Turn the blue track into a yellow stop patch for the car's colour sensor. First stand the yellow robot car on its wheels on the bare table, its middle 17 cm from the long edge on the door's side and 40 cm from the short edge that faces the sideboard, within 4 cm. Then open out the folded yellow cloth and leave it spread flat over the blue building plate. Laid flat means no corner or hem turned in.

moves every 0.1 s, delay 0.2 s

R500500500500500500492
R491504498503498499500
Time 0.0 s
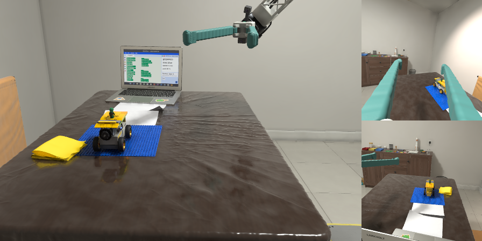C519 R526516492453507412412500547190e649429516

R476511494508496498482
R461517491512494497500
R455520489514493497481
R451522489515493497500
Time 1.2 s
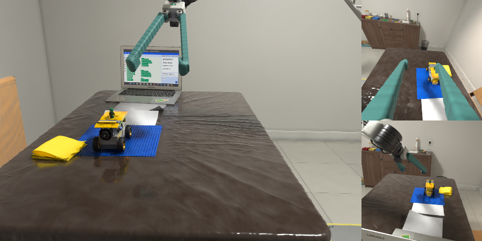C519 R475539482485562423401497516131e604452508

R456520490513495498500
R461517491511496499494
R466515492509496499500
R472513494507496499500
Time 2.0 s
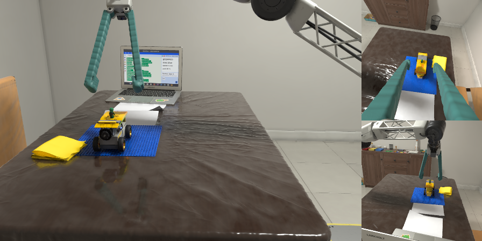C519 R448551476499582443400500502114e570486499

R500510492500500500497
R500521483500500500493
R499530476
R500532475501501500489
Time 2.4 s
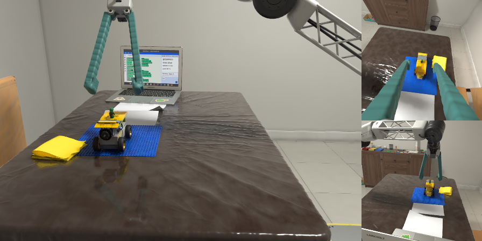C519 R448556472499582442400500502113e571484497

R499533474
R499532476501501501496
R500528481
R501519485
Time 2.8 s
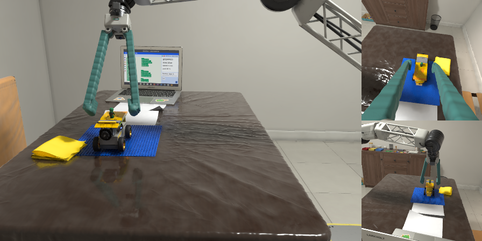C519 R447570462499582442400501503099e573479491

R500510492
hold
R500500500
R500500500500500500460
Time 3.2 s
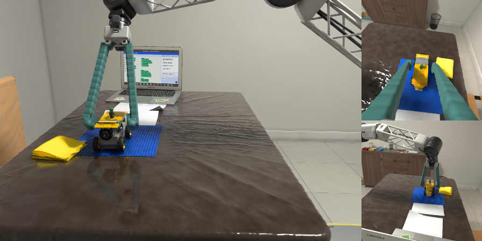C519 R447576458498582443400500503099e574477489

R500500500500500500460
R500500500500500500460
hold
hold
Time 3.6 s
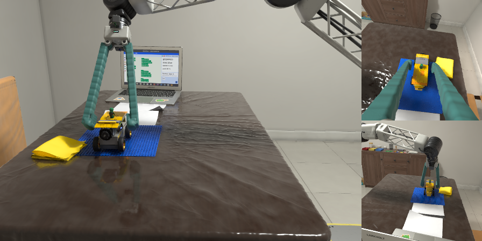C519 R447576458498582443400500503098e574477489

R500499500500500500460
R500500500500500500462
hold
R500500500
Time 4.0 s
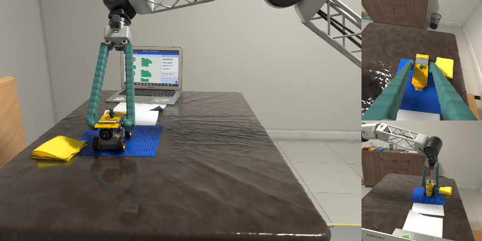C519 R447576458498582443400500503068e574477489

hold
hold
hold
hold
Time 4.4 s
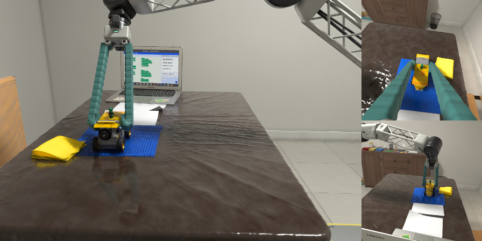C519 R447576458498582443400500503065e574477489

hold
R500494500
R500488500
R501489500
R500494500
hold
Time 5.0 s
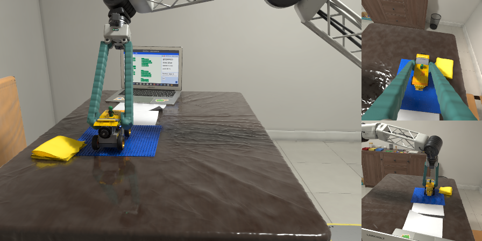C519 R447573458498582443400500503064e574477488

hold
R514498500
R530498500
R542495500
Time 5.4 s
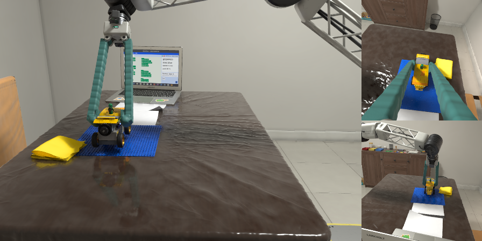C519 R448573458499582443400500503064e575475489

R548495500
R552495500
R553496500
R553496500
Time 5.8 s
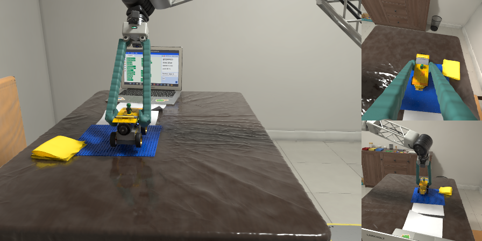C519 R466572457496581441400499504064e593455487

R552496500
R552496499
R553497499
R552498500
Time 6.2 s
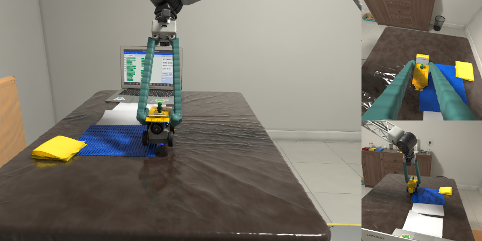C519 R488571457496581442400498504064e611440485

R552498500
R552499500
R551500499
R545503499
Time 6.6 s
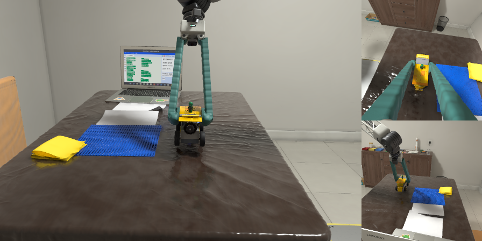C519 R511571456496581442400499504064e628429482

R536507500
R521512501
R507515500501499498530
R500510499
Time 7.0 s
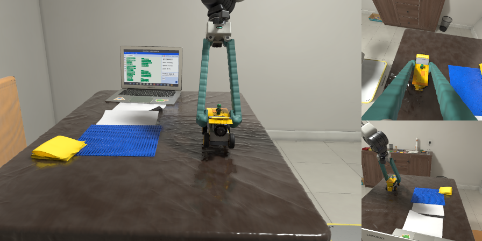C519 R529573456497582442400499504064e638424481

R499503500
R500501501500499500500
hold
hold
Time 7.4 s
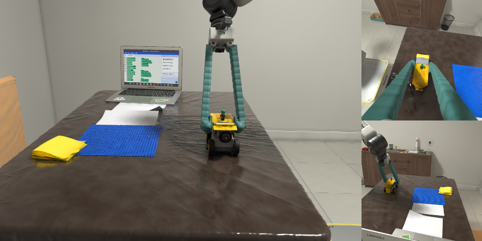C519 R529577456498582443400500503068e636425481

hold
hold
hold
hold
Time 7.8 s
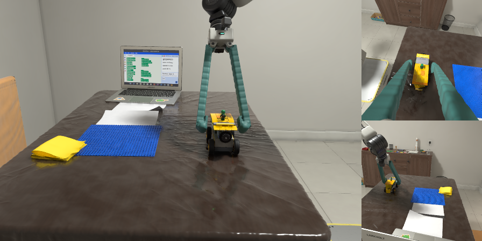C519 R529577456499582443400500503095e636425481

R500486503
R500471506
R499459509
R496456510
R484457508
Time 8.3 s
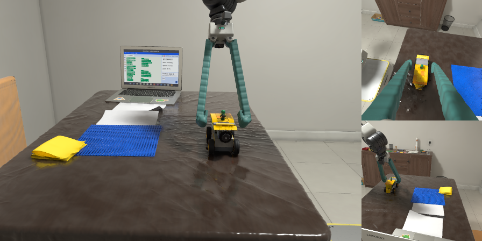C519 R529569457498582443400500503095e640423481

R470465504
R456481500
R449493497
R445501495
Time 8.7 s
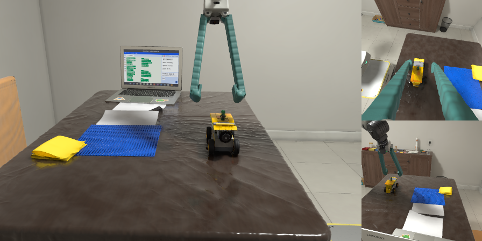C519 R521552460499583444400500502095e635425481

R445502494498501501500
R445505494499503502500
R445507495499504503493
R445509495499504503500
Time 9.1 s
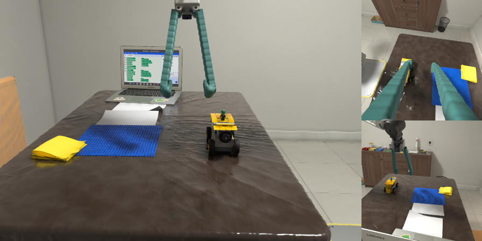C519 R498552459500583444400501502095e616436483

R446512495499505503489
R446513495499506504500
R447512495499507504484
R446513495499507504500
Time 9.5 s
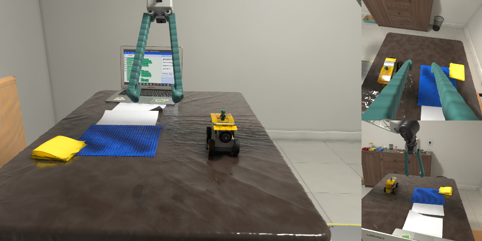C519 R475555457495583444400500507094e601448484

R446513495500506504490
R446514495500506504500
R446514494500507504494
R446513495499507505500
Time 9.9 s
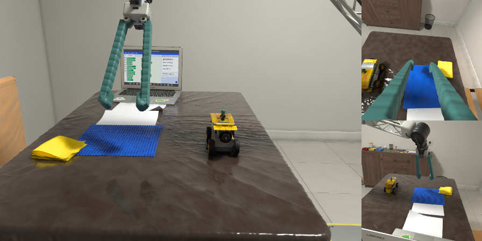C519 R452561456489583445401496515074e587461484

R446513495499507505495
R446514496499507504500
R446514495500506504495
R447514495500506504500
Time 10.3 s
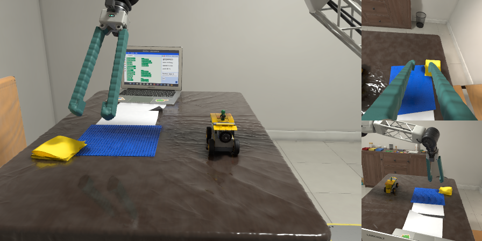C519 R430566454481582447403493524064e574476484

R449512495499506504496
R456510496499506504500
R464509497499505504500
R479504498
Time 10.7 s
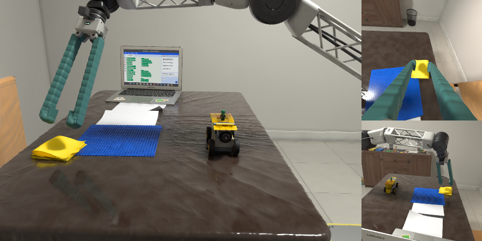C519 R408571452475582449405490531055e560496483

hold
hold
hold
R501509500500501499500
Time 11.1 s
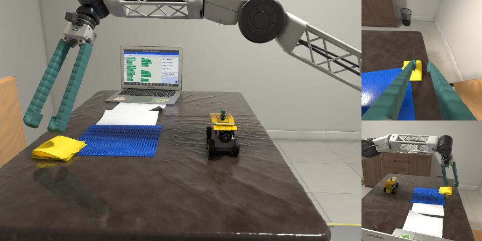C519 R401573452471581450407488534055e558500483

R501517501
R501523500499500498500
R501522501499500498500
R500520500499500498500
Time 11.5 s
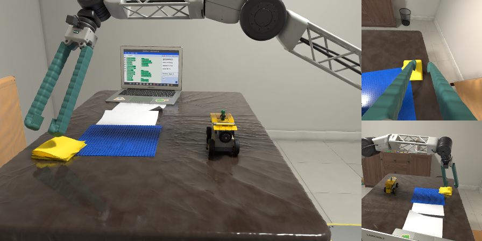C519 R401578452472581449407489534055e557501483

R500512500499500498500
R500507500
hold
hold
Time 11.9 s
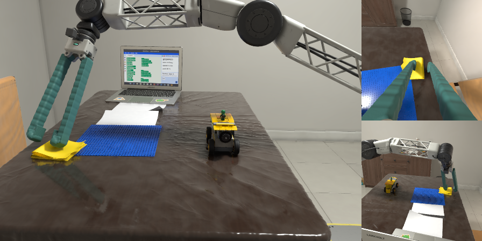C519 R401585452474582448406492535055e555506484

hold
R500502500
R500503500500500500460
R500502500500500500460
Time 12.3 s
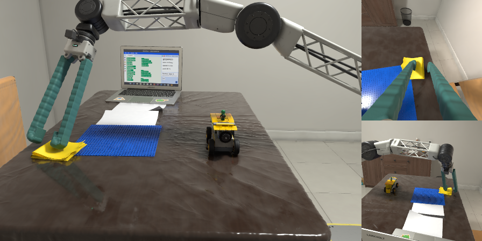C519 R401586452474582448406492535055e555506484

R500500500500500500460
hold
R500500500500500500460
R500500500500500500460
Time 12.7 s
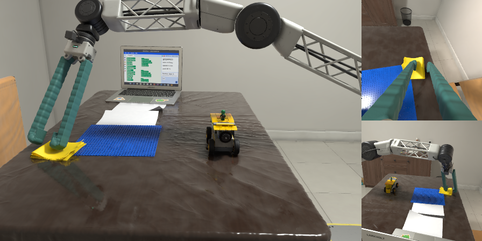C519 R401586452474582448406492535042e555506484

R500500500500500500467
hold
hold
hold
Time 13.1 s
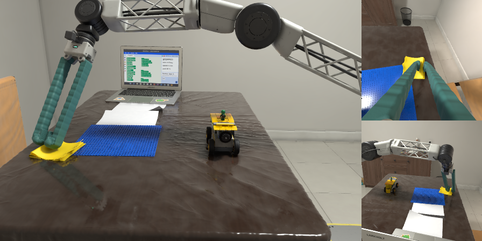C519 R401586452474582448406493535006e555506484

hold
hold
hold
hold
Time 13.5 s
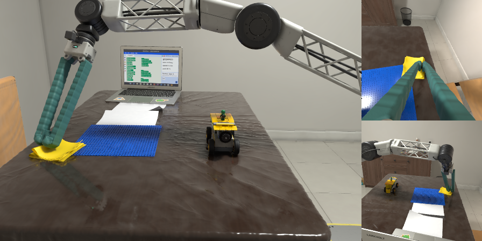C519 R401586452474582448406492535001e555506484

R499489500501500501500
R498478500501500503500
R498469500501500504500
R498470501501500503500
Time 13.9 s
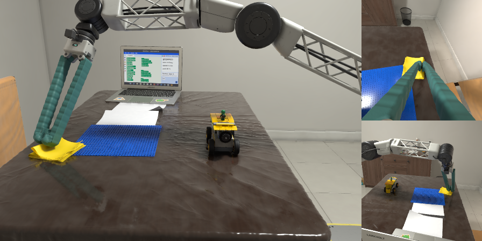C519 R401582452473581449407490534001e556504484

R499480500501500502500
hold
hold
hold
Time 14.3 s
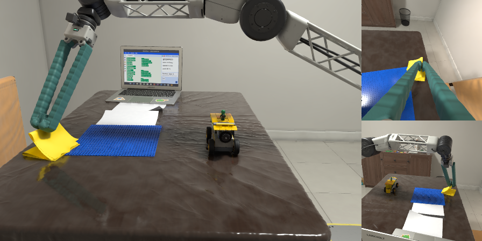C519 R400574452470581450407487534001e558500483

hold
hold
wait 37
R492485506501498506500
R485470511503495512500
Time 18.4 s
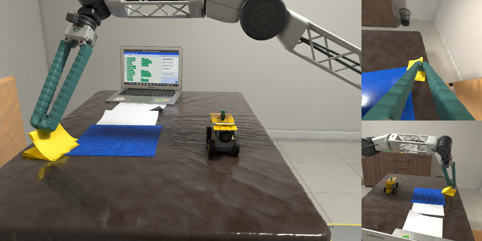C519 R400574452470581450407487534001e558499483

R482459515503494516500
R479460515503494518500
R479458516503494518500
R479457516503494518500
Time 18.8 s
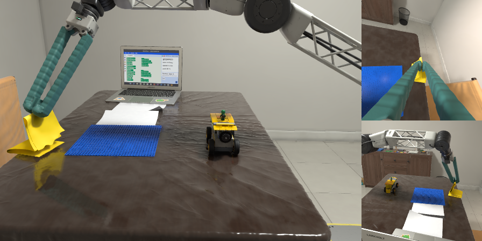C519 R393559458458576450409467525001e563492486

R478458515503494518500
R478457515503494519500
R479457515503494519500
R479460517503494518500
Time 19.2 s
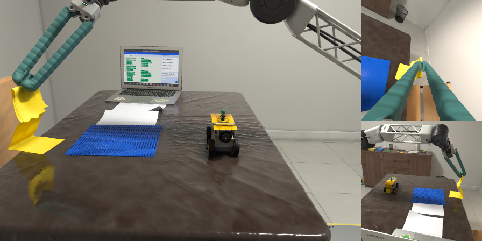C519 R384541464445566449419443514001e566487489

R476473518503494517500
R475491518502494516500
R480518515501496510500
R487541512500498503500
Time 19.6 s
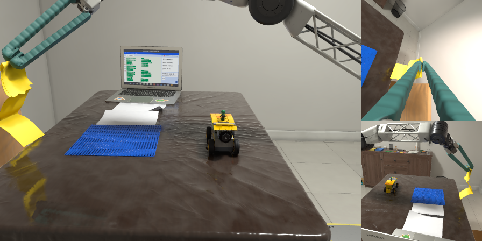C519 R375529472436555446434425503001e565492495

R498552507499500497500
R510550507499501493500
R529536503499500488500
R544527501500500483500
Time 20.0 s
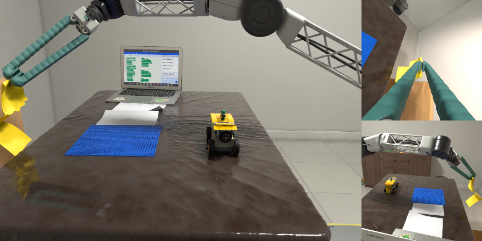C519 R373549476437555445432427503001e563497499

R553518499501500480500
R555515498501500479500
R555514499501499479500
R555511499500499479500
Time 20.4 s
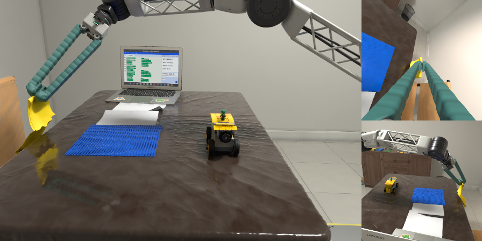C519 R394558476452568444416445505001e568489498

R554509498500499480500
R552505499500498481500
R550503499500498482500
R548504499500499483500
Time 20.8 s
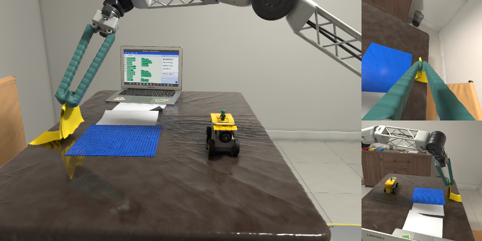C519 R416561475471577444405468505001e570486498

R546502499500499486500
R539505500500498489500
R515510500501499492500
R490517500
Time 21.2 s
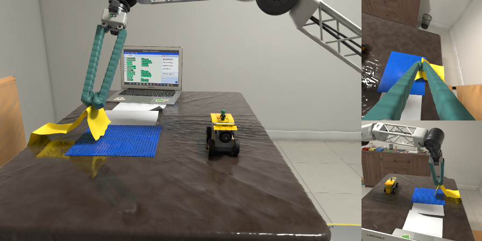C519 R435563474486581443401486505001e573481497

R475522500500499498500
R472521501499499501500
R476520500
R485517500
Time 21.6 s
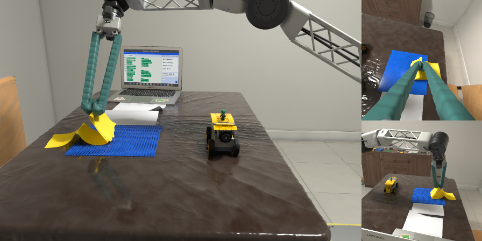C519 R427571474489582443401489504001e562498499

R507516500500500499500
R531513499500500497500
R548509499500500495500
R553510500500500494500
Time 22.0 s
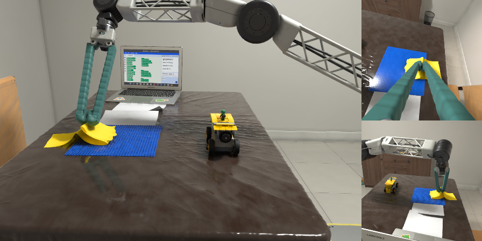C519 R430578474491581442400491504001e563496499

R555508499501500495500
R556506498502500495500
R556505497
R554506498502499497500
